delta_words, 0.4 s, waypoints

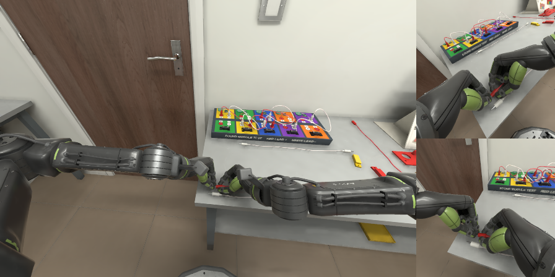R 43 452 273, -63 78 6, 12 3 99, 0, tips 16 36 124, 17 57 125, 7 44 66, -10 41 58, -21 41 53. L 14 450 278, 37 91 -18, -44 0 -90, 0, tips 15 -41 125, 17 -51 126, 7 -43 69, -10 -41 61, -21 -40 55. Base. Head 6 42. Camera 465, 0 67 74, 100 0 0

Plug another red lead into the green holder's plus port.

R left 1 down 1 tipaway 0 open 1t500511496i501490496m500501497r499501497l500501498 L left 3 up 4 tipaway 0t500494498i502508497m500500500r500500500l500500500 B500500500
